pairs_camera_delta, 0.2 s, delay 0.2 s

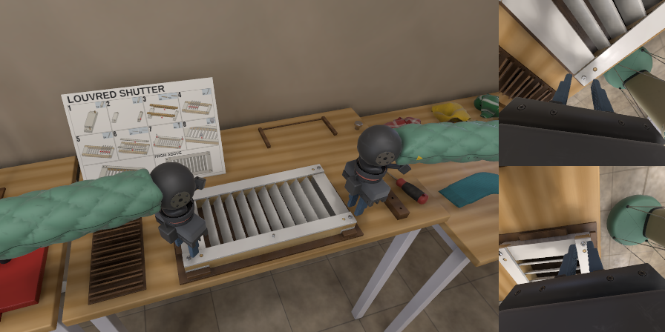R 275 105 819, 0 72 70, 38 65 -66, 20. L -145 185 732, 0 71 70, 79 43 -43, 37. Base. Camera 736, 1 -72 -70

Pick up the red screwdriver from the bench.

R: position x=+54 y=-35 z=+26 rotation rx=-0.3 ry=-19.3 rz=-17.3 | L: position x=-6 y=-33 z=+36 rotation rx=+0.0 ry=-21.2 rz=-20.8 grip=+20 | base forward=+0 left=+0 turn_left=+0.0
